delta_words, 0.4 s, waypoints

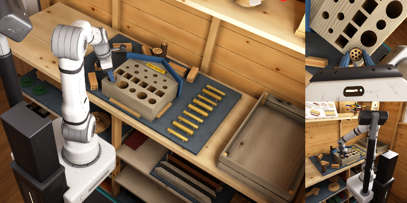R -94 1048 1177, 26 96 6, 17 1 -98, 38. Base. Camera 2049, 6 71 70, 100 -9 0

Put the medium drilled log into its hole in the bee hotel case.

R up 3 tipaway 0 open 15 B500500500
